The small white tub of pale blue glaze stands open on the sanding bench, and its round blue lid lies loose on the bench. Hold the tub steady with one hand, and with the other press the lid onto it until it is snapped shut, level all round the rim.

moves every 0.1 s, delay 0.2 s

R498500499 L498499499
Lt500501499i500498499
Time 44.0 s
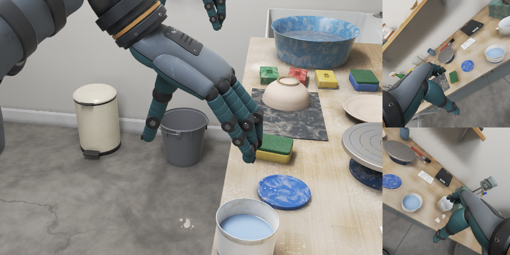C530 R500565358500600500598500482096t515488623i521606624m504606625r487607622l472604602e438540311 L495558449500600500401500517096t515512623i521394624m504394625r487393622l472396602e423531496

Lt500508497i500491496m500495498r500498499
Lt499515492i500484491m500490494r500492495l499495497
L499500499t501520487i500479485m500482487r500485490l499489492
Lt501516487i500484488m500482486r500483488l498483485
Lt499509491i500490490l499487488
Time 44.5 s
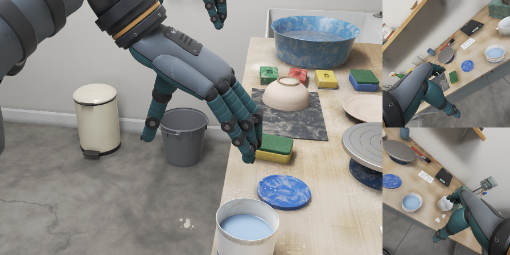C530 R499565358500600500598500483096t515488623i521606624m504606625r487607622l472604602e438540311 L495558449500600500401500517096t515517621i521391623m504391624r487392621l472395602e423531496

Lt499505495m500494495r500492494
Lt500501498r500495495l499496495
Ll499497496
Rt500499499i500502499 Lr500498498
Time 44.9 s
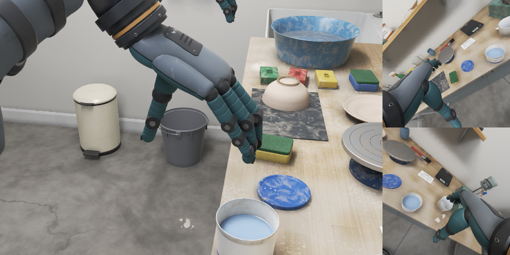C530 R499565358500600500598500483096t515488623i521606624m504606625r487607622l472604602e438540311 L495558449500600500401500517096t515536607i521371609m504371609r487374608l470379588e423531496

Rt500492497i500509496m500505498r500503499
Rt498485492i500514492m500514492r500510495l499505497
Rt499481488i500521487m500516489r500513491l499511492
Rt499484487i500518485m500514488r500519485l498517485
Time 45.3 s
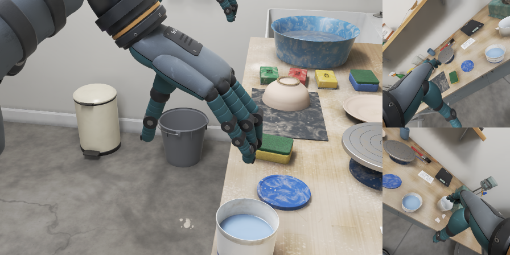C530 R499565358500600500598500483096t515487623i521606624m504607625r487607622l472604602e438540311 L495558449500600500401500517096t515536606i521370607m504370608r487369604l470377586e423531496

Rm500512490r500514489l499513488
Rt501496495i500506493r500509492
Ri500502497l499505494
Rt501500500i500498501m500500501r500500501l500501499 Li500502502r500501501l501500500
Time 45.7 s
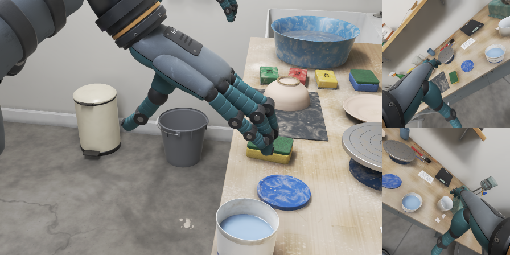C530 R499565358500600500598500483096t514465608i521627610m504627611r487627607l470620589e438540311 L495558449500600500401500517096t515536606i521370607m504370608r487369604l470377585e423531496

R499502500501501499500t500504504i500493505m500495504r500496504l502496505 L496503501t500495506i500508506m500506505r500506506l502506507
R499505501503503497500t500505505i500496504m500494505l502495505 L493509504t500488510i500513510m500511510r500512510l502510510
R499509502506506494500i500496503m500494504r500494504l501497504 L490517509i500507505m500511509r500512510l501505505
R499513503508508492500t500503503i500497503m500496503r500496503 L487524512t500492506i500506504m500505504r500506504l500504503
